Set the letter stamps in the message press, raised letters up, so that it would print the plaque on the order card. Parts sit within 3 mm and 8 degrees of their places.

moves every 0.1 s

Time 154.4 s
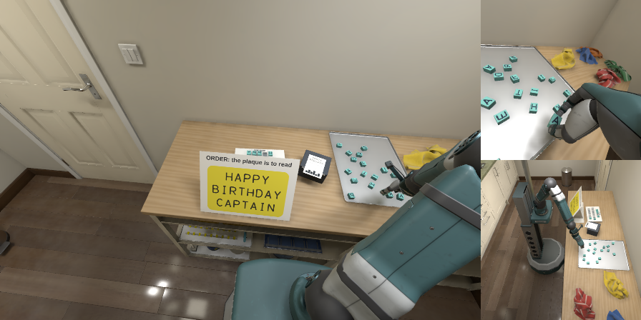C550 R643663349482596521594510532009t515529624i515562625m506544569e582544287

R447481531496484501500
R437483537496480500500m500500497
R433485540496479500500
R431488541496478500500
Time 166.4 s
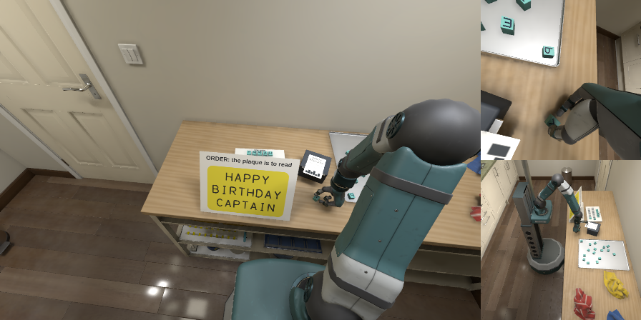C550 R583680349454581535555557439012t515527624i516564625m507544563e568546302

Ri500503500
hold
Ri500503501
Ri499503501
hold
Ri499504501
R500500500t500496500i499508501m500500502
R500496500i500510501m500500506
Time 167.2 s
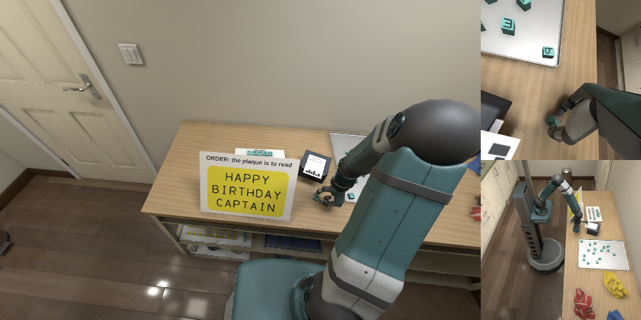C550 R583679349454581535555557439015t515525624i515566625m507544564e568546302

R500491500i500511501m499500508
R500485499i500509500m499499507
R500481500501498500500i500501500m499500505
R500486500503493499500i500496500m500500503
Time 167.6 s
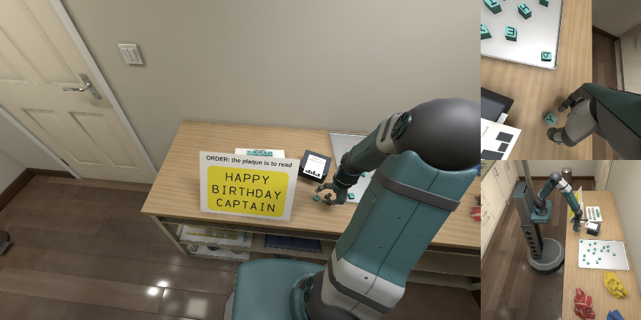C550 R583673349453581535556558441022t515523624i515576626m506543572e566543298

R500494501507486498500i500495500
R500500502512475495500m500500501
R499500502516465491500m500500501
R498500502517459487500
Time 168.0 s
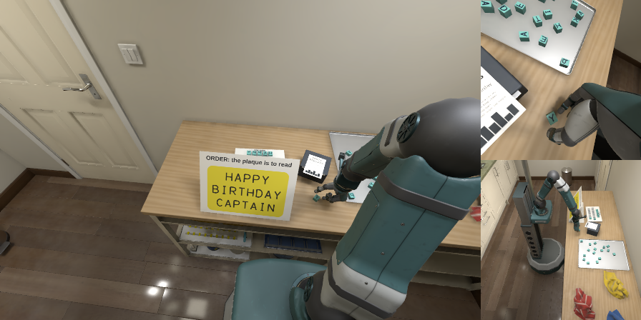C550 R582673349448580529578559479020t515522624i515572626m506543574e564541294

R498500503516457483500
R497500503515457480500
R496500503514458477500
R495500502511461477500
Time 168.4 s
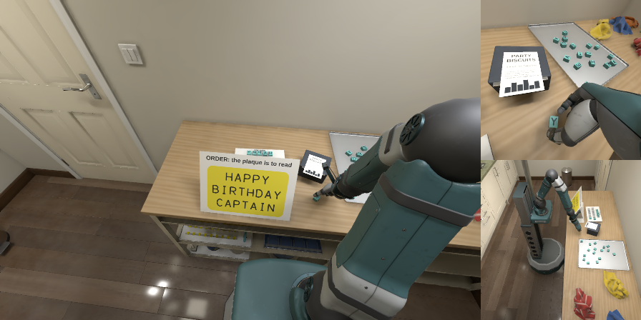C550 R581673350459589517586532541020t515522624i515572626m506543574e563539291

R495500502509466477500
R496502501506477483500
R497506501504487490500
R498513501
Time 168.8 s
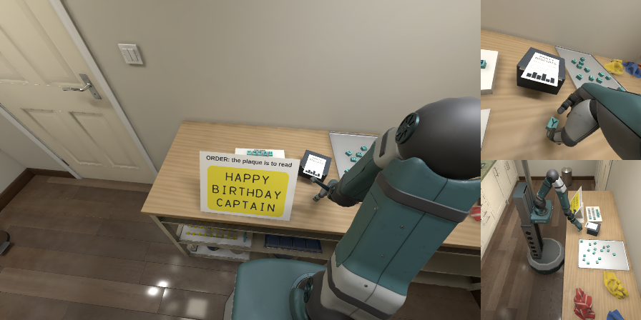C550 R581675350474596514574510567020t515522624i515572626m506543574e563539293

R499517501t500504501i500494500
R499515500500500500500t500509501
R499509500t500504500i500494499
R500504500t500506500i500494500
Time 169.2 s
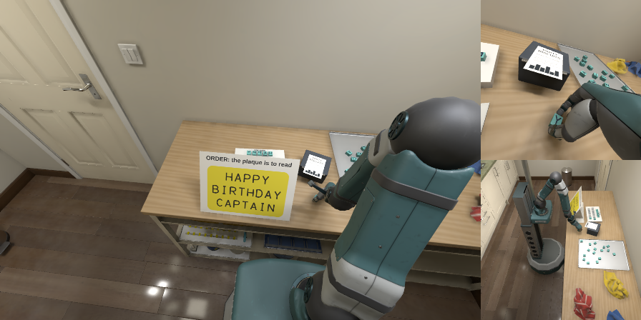C550 R580680350474596514574510567011t515528625i515566625m506543574e565543298

Rt500503499i500495499
Rt501507498i501493498m500500498
R500499500t501511497i501490497m500500497
R500494500m500500497
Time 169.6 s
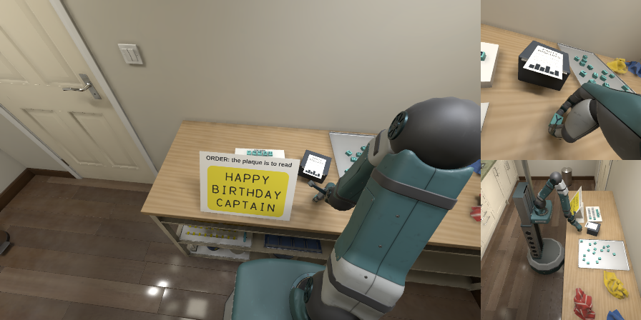C550 R581680350474596514574510567009t515530624i515564625m506543572e565543299

R500487500m500500497
R500473500i502490497m500500497
R499462502500499500500m500500497
R494461510499497500500
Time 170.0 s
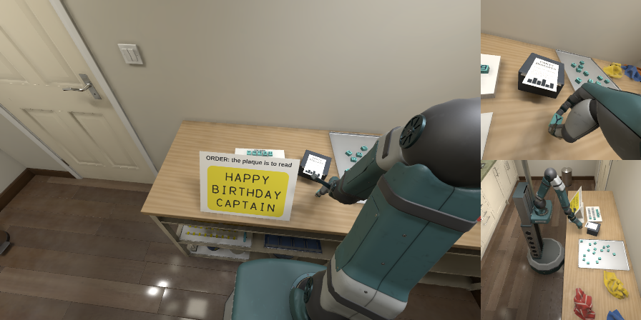C550 R580668351474596514573510567009t515529624i516564625m506543568e561537289

R488467522498494500500m500500497
R477474541498489500500
R465477556497485500500
R455480561496483500500m500500497
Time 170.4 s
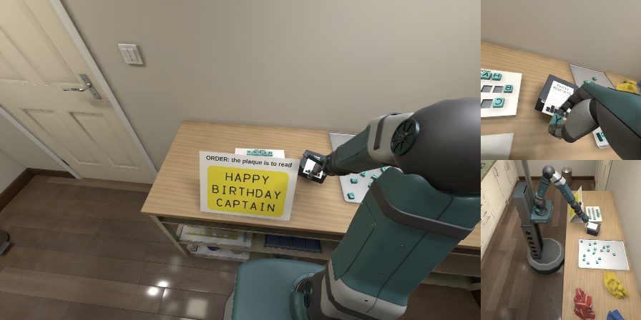C550 R570657368473596505561513578009t515529624i516564625m506543566e555535286

R449483559496483500500
R443488554497484500500
R439492549497484500500m500501499
R435497542497484500500
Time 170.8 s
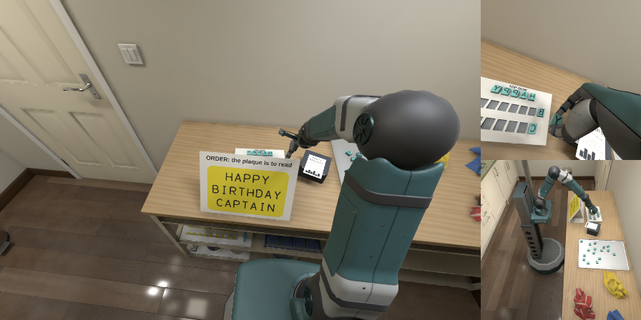C550 R548652389473596493541518590009t515529624i516564625m506544563e550539296

R432502536497484499500
R428507529497484499500
R424511524497484499500
R423516517497484499500
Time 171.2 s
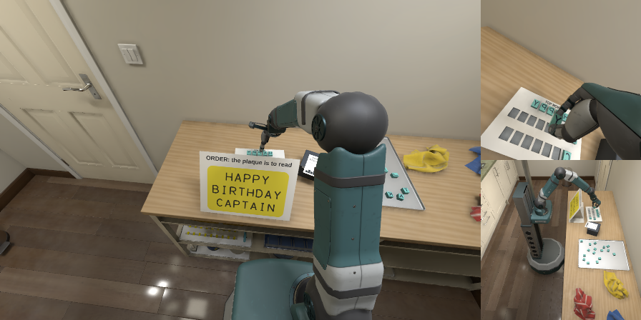C550 R519655400478596482520522596009t515529624i516564625m506544563e540547308

R427519511498485499500
R445521505499489500500
R464523501499494500500
R482526500
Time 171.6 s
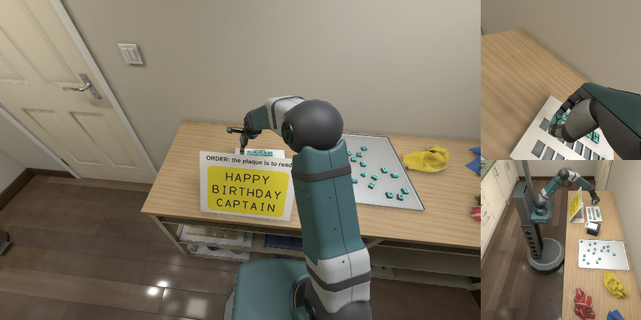C550 R500664402482596477507525597009t515529624i516564625m506544563e531555315

R493527500
R498521499
R499512499
hold
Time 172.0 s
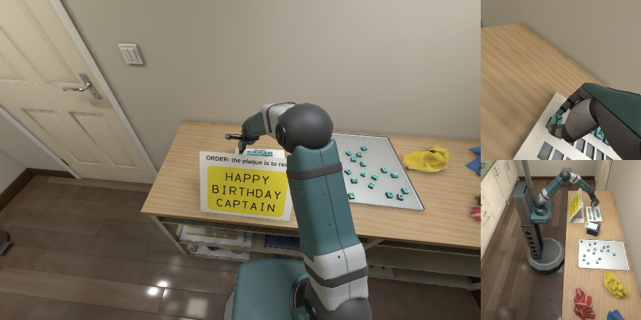C550 R499671402481596477507525597009t515529624i516564625m506544563e529559319

hold
hold
R501502500502501501500
R502505499502502502500
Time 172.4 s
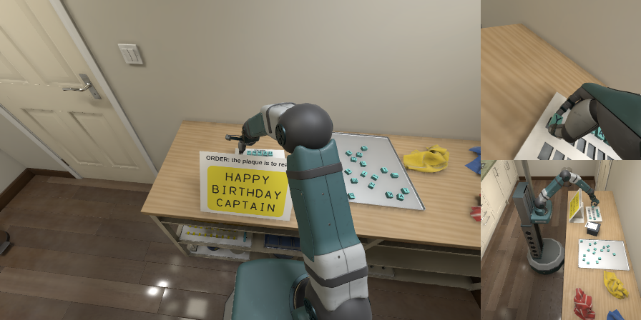C550 R499672402480596479507523597009t515529624i516564625m506544563e529559319

R501507499
R500509500501501501500
R500508500
R501505500500500500500
